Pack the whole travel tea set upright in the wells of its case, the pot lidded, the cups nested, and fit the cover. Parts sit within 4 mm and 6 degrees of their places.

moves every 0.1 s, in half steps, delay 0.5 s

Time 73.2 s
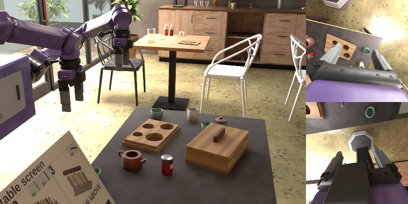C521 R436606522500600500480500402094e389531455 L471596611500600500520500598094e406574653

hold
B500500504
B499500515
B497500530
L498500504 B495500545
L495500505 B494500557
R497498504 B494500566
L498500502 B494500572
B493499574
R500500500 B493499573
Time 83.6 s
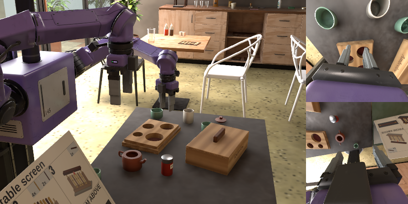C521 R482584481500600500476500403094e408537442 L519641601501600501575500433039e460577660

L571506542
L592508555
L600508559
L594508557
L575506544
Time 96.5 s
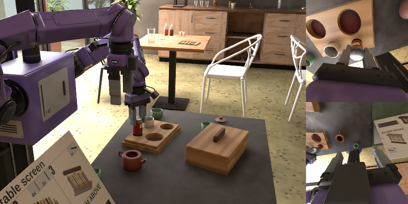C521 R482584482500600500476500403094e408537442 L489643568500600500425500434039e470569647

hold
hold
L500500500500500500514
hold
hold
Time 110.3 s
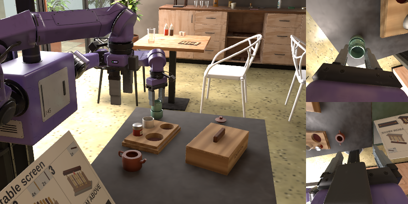C521 R482584482500600500476500403094e408537442 L508647631500600500425500433050e436600673

hold
hold
L498500500500500500531
hold
hold
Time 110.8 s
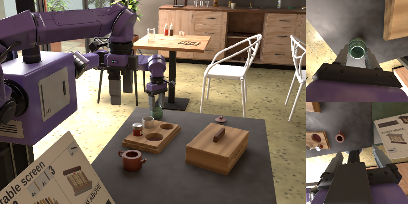C521 R482584482500600500476500403094e408537442 L508653632500600500425500433050e435601673

hold
L500502498
L502512498
L502522496
L502520498
hold
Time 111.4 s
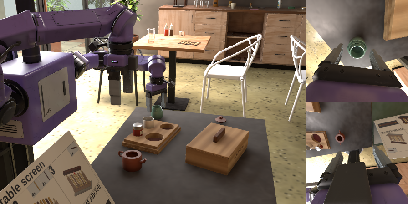C521 R482584482500600500476500403094e408537442 L508653632500600500425500433081e435602673

L500504500
hold
L500500500498500500469
hold
hold
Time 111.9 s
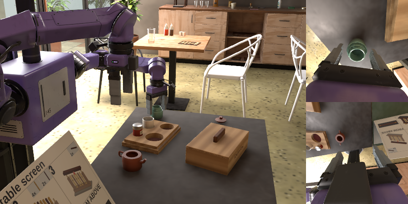C521 R482584482500600500476500403094e408537442 L509656631500600500425500433081e436601673

hold
hold
hold
L502476494
L505452484
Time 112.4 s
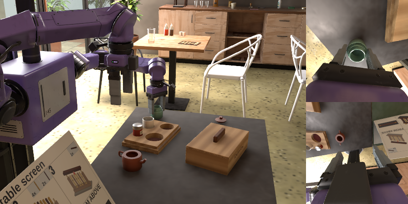C521 R482584482500600500476500403094e408537442 L509656631500600499425500433058e435602673

L512438450
L519438417
L526450389502500500500
L528464377
L528476371
L528482369e588424425
L528492377
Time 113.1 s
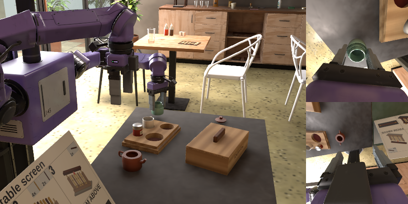C521 R482584482500600500476500403094e408537442 L510649627500600499425500433058e438598672

L523506391
L517522420
L510530452
L505524480
hold
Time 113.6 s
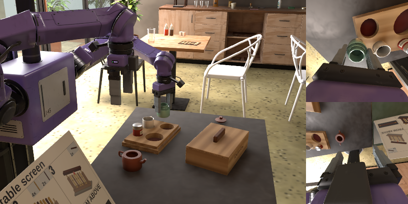C521 R482584482500600500476500403094e408537442 L516642600500600501425501433058e457574661

hold
hold
hold
L500514500
L500530502
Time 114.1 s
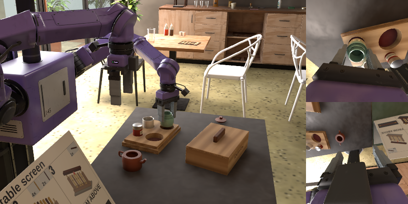C521 R482584482500600500476500403094e408537442 L519647587500600500425500434058e468571650

L500540502
L500538500
L498526500
hold
hold
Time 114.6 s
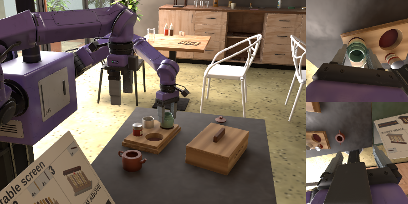C521 R482584482500600500476500403094e408537442 L519648587500600500425500433058e468571650

hold
L500500500500502500513
hold
hold
hold
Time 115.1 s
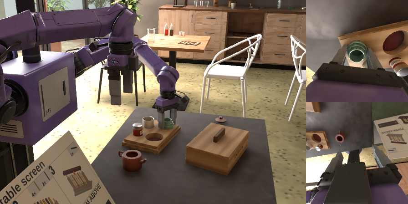C521 R482584482500600500476500403094e408537442 L519654587500600500425500433058e469573649

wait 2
L500476500
L500450500
L500424500
L498416500
L500426500
L500446500
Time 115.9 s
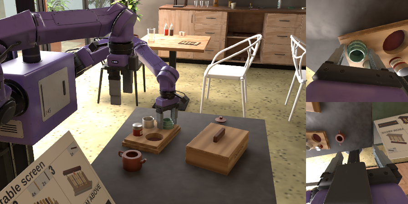C521 R482584482500600500476500403094e408537442 L519654587500600500425500434071e469573649

L500470500
hold
hold
hold
B501500500
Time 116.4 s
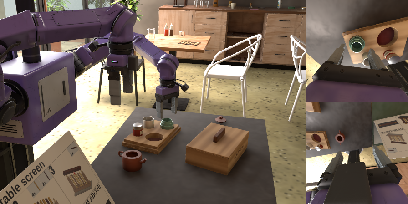C521 R482584482500600500476500403094e408537442 L519641587501600500425500434071e466569651

B510500500
B525500500
B538500500
B543500501
B538500501
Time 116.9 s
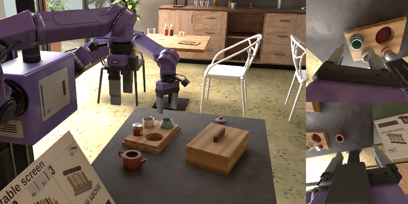C521 R482584482500600500476500403094e408537442 L519637587500600500425500434071e466568651

L498498500 B523500501
hold
hold
hold
hold
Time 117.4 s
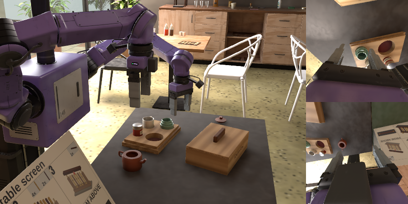C521 R498585477500600500475500403094e421537438 L536637583500600500425500434071e480568647

hold
hold
hold
hold
hold
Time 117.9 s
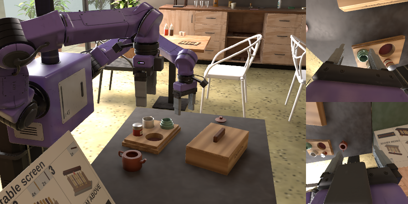C521 R500584477501600500476500403094e427536437 L537636583501600500425500434071e485568646

hold
L518506513500502500466
L533510527500506500500
L559518548500512500500
L578526562500518500500
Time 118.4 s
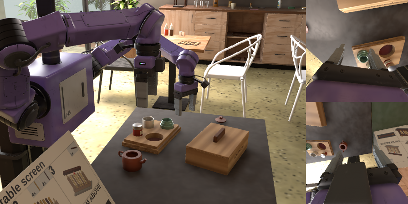C521 R500584477500600500475500403094e427537437 L538637582500600500425500434071e485568645

L592530573500522500500
L596532577500524500500
L596530577500526500500
L596530577500528498500
L598530577500528498500
